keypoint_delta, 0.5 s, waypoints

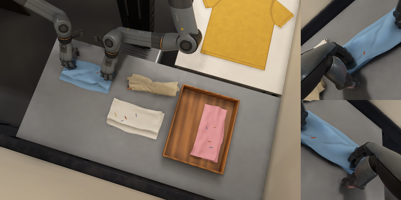R -410 1143 460, 9 99 6, -31 8 -95, 50, tips 17 14 123, 27 79 124, 6 80 125, -16 80 121. L -228 1144 402, -4 99 9, 31 -8 95, 50, tips 17 -13 123, 27 -80 125, 6 -80 125, -16 -80 121. Base. Camera 1165, 0 98 20, 100 0 0

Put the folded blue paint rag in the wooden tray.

R499502500500499497503499506t500500500i500501500m500500499r500500500 L500502500502499506499500498t500500500i500500500m500499500r500500500 B479500500
